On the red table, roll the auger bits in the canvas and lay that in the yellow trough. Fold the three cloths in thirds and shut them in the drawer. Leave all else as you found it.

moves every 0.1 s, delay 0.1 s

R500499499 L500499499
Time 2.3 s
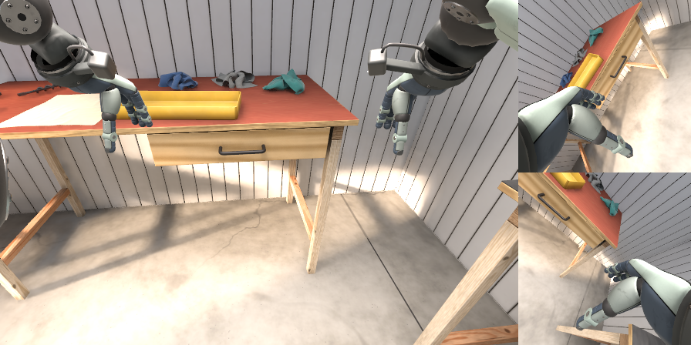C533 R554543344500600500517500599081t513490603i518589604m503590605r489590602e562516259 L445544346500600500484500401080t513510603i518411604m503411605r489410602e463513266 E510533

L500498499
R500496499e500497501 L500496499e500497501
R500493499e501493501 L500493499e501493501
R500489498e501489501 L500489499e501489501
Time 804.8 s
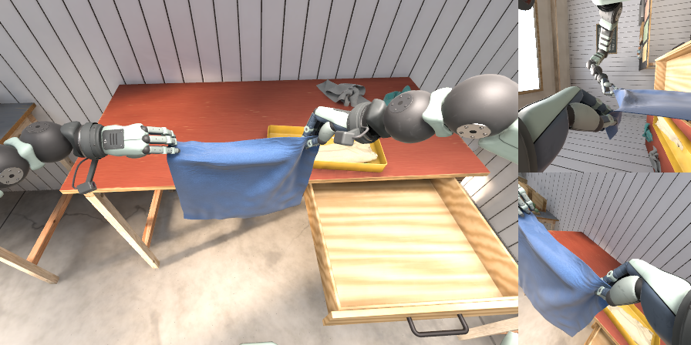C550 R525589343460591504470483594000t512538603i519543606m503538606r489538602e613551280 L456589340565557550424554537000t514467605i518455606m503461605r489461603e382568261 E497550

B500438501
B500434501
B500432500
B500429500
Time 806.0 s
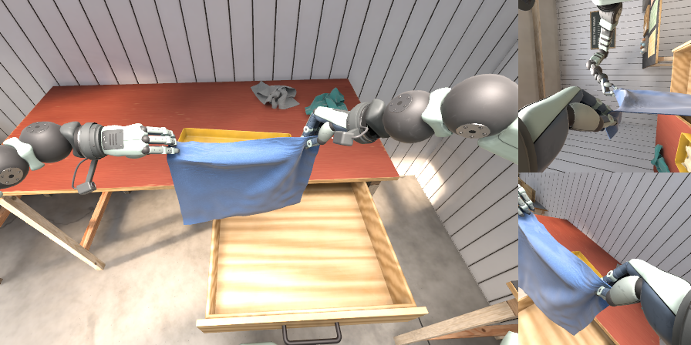C550 R524589343459591504470483594000t512538603i519543606m503538606r489538602e612551281 L455589340565557550424554537000t514467605i518455606m503461605r489461603e382568261 E497550

B500442501
B500446501
B500452501
B500458500
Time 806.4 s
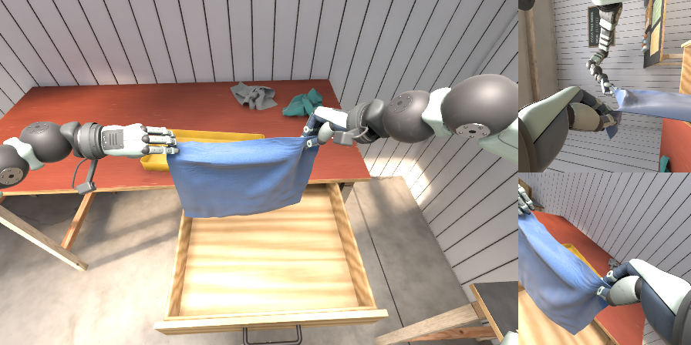C550 R524589343459591504470483594000t512538603i519543606m503538606r489538602e610551280 L455589340565557550424554537000t514467605i518455606m503461605r489461603e380568261 E497550

B500464500
B500470500
B500478500
B500484500
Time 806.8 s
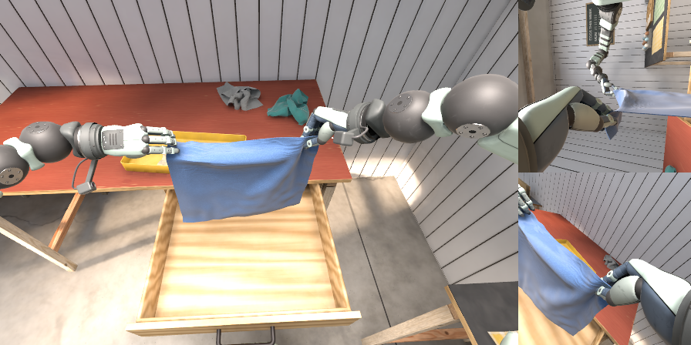C550 R524589343459591504470483594000t512538603i519543606m503538606r489538602e609551280 L455589340565557550424554537000t514467605i518455606m503461605r489461603e379568261 E497550

B500492500
hold
hold
hold
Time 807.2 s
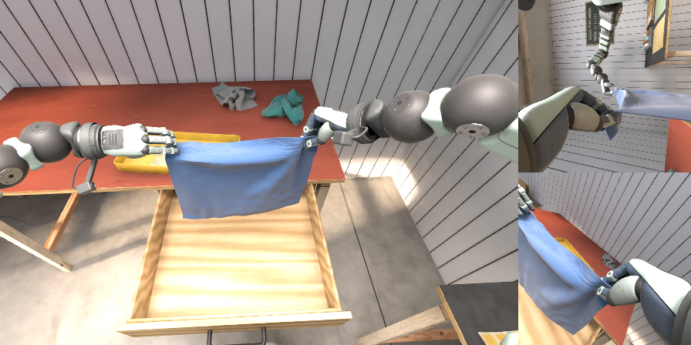C550 R524589343459591504470483594000t512538603i519543606m503538606r489538602e608551280 L455589340565557550424554537000t514467605i518455606m503461605r489461603e378568261 E497550

E503511
E508529
E512543
E512540
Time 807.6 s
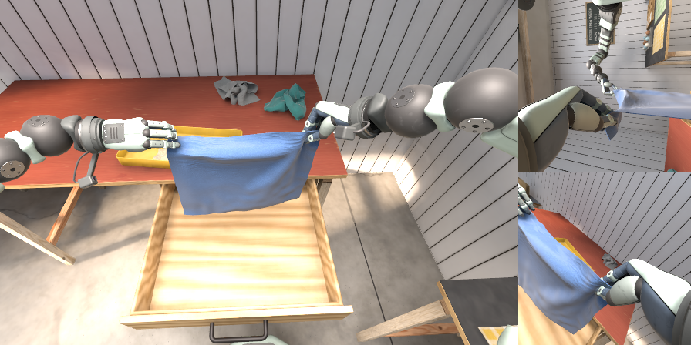C554 R526588343459591504472483594000t512538603i519543606m503538606r489538602e610550279 L457588341566557549425554538000t514467605i518455606m503461605r489461603e379567264 E498553

hold
hold
hold
hold
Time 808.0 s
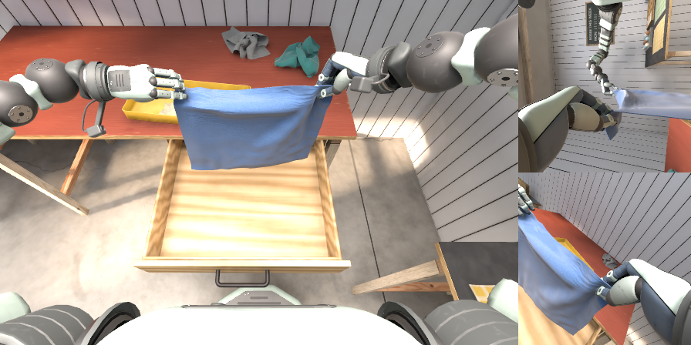C560 R530586344460591506475483595000t512538603i519543606m503538606r489538602e611548277 L461586344567557547426554541000t514467605i518455606m503461605r489461603e380565270 E500560

hold
hold
hold
hold
hold
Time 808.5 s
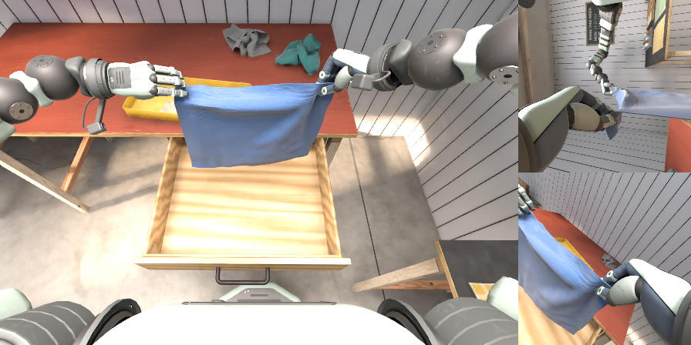C560 R530586344460591506475483595000t512538603i519543606m503538606r489538602e611548277 L461586344567557547426554541000t514467605i518455606m503461605r489461603e380565270 E500560

R500500499 L500500499
R501504499e499505501 L501504499e501505502
R501511499e499512501 L501511498e501512502
R501518499e500519501 L501518498e501519501
R500523499e500522501 L500522499e501521502
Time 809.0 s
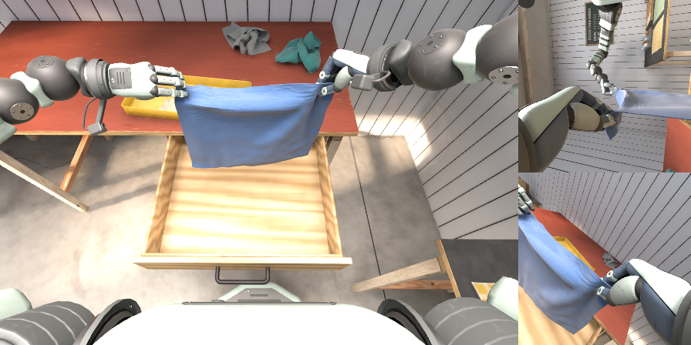C560 R530586344460591506475483595000t512538603i519543606m503538606r489538602e611548277 L461586344567557547426554541000t514467605i518455606m503461605r489461603e380565270 E500560

R500528498e500525501 L500527499e501523502
R500527498e500526501 L500527499e501524502
R501523498e500524501 L500523499i496529484e501524502
R501520499e499522501 L500521499e501522502
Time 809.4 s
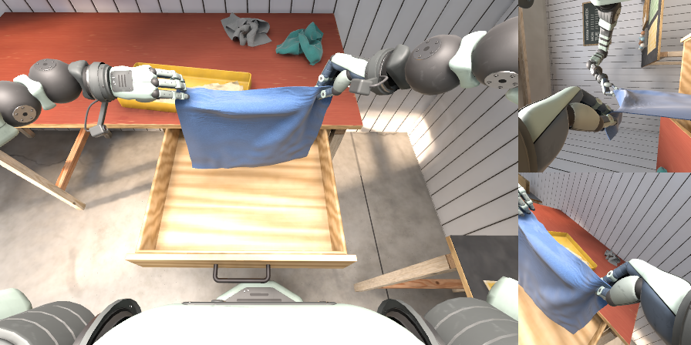C560 R530588344460591506475483595000t512538603i519543606m503538606r489538602e611549277 L461588344567557547426554541000t514467605i518455606m503461605r489461603e380565270 E500560

R500520499e499522501 L500520498e501522502
R500522499e499523501 L501522498e501523502
R500523499e499524501 L501522499e501524502
R501523499e500524501 L501522499e501524502
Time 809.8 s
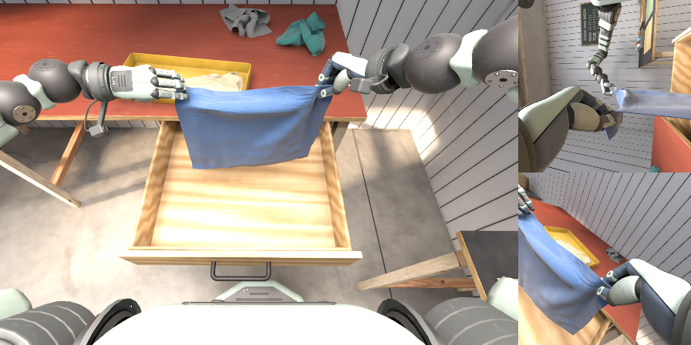C560 R530587344460591506475483595000t512538603i519543606m503538606r489538602e611549277 L461588344567557547426554541000t514467605i518455606m503461605r489461603e380565270 E500560

R501521499e500523501 L500521499e501523502
R500520498e499522501 L500521499e501521501
R500520498e499522501 L500521499e501522501
R500518499e499521501 L500517499e501522501
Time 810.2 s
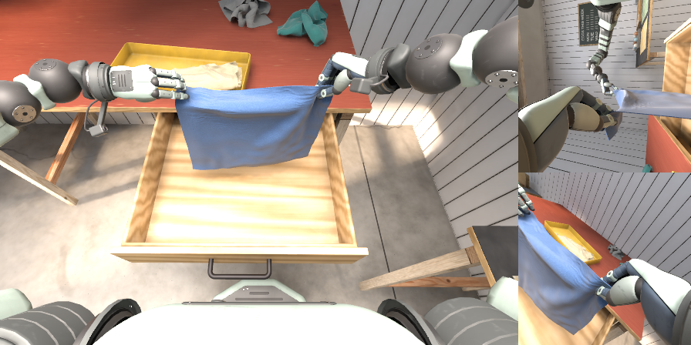C560 R530587344460591506475483595000t512538603i519543606m503538606r489538602e611549277 L461587344567557547426554541000t514467605i518455606m503461605r489461603e380565270 E500560

R501512499e499516501 L500512499e501518501
R500505499e499508501
L501501498
hold
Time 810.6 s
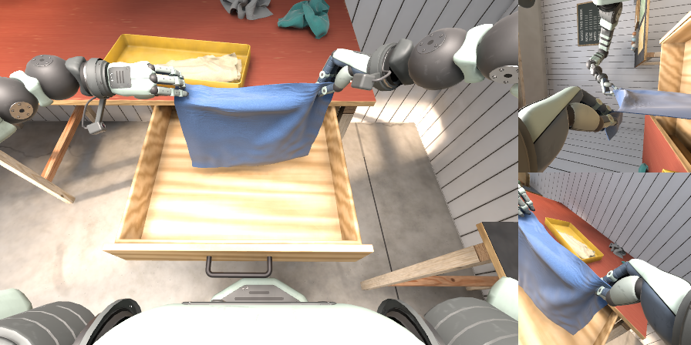C560 R530586344460591506475483595000t512538603i519543606m503538606r489538602e611548277 L461586344567557547426554541000t514467605i518455606m503461605r489461603e380565270 E500560

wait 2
L500500499
hold
R501501498 L500501499
R501504498 L500503499
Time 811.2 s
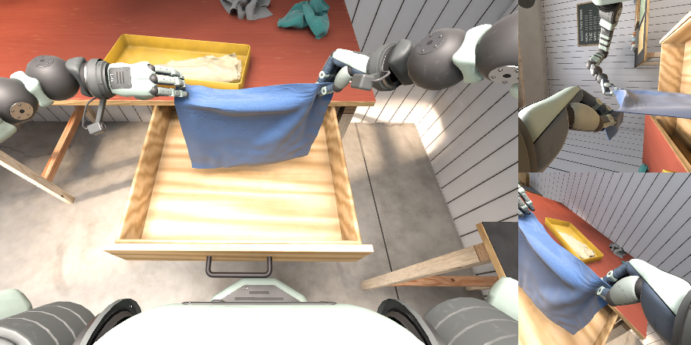C560 R530586344460591506475483595000t512538603i519543606m503538606r489538602e611548277 L461586344567557547426554541000t514467605i518455606m503461605r489461603e380565270 E500560

R501508499 L501507498
R501511499 L501511498
R501514499 L501514499
R501514500 L501515500
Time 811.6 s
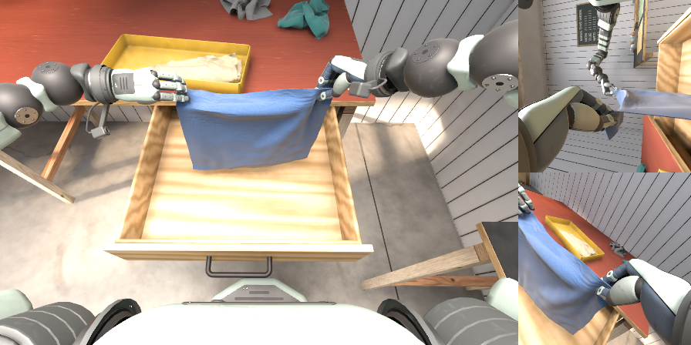C560 R531590344460591506475483595000t512538603i519543606m503538606r489538602e612550277 L461590344567557547426554541000t514467605i518455606m503461605r489461603e380566271 E500560

R502514502 L501514502
R502513505 L501512505
R501511508 L500510508499500500500
R501508511 L500508511
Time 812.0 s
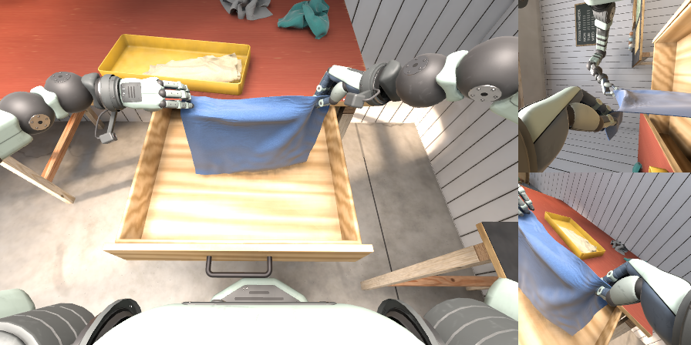C560 R531596346460591506475483595000t512538603i519543606m503538606r489538602e612553278 L462596347567557547426554540000t514467605i518455606m503461605r489461603e382568273 E500560

R500504513 L501505513
R500503513 L501503513
R500503513 L500502513
R501502513 L500502513
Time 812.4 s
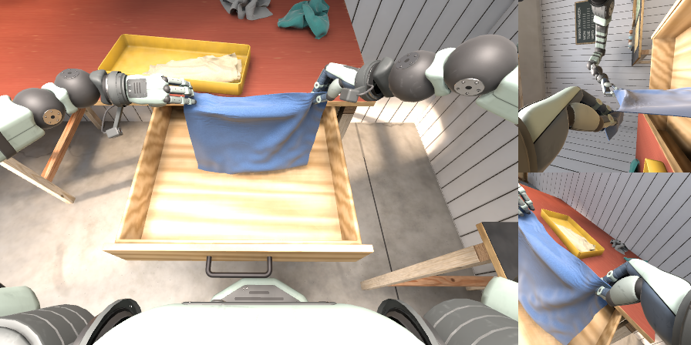C560 R531598352460591506475483595000t512538603i519543606m503538606r489538602e610553281 L462598352568557546426554540000t514467605i518455606m503461605r489461603e384568278 E500560

R500502513 L501502514
R500502514 L501502514501499500500
R500502514 L500502514
R501502514 L500502513
